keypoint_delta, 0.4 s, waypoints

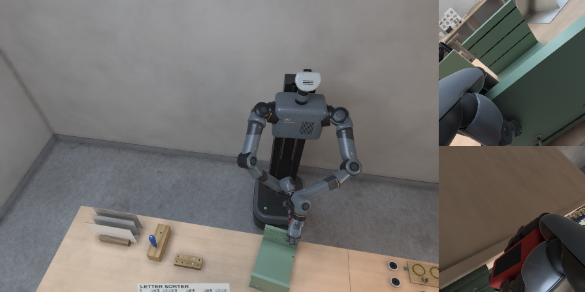R 371 1742 884, -32 4 -95, 82 50 -26, 35, tips 11 21 122, 26 70 125, 6 75 125, -14 67 122. L 321 1660 738, -1 100 -3, 34 3 94, 9, tips 16 -37 122, 25 -62 124, 6 -63 124, -14 -63 121. Base. Camera 1778, -3 77 64, 100 4 0

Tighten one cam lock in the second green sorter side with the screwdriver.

R493499483511506497486491505t511544481i498471489m500481494r500499500 L502519501498499498504501515t509458473i498528487m500515494r501509497 B500500500
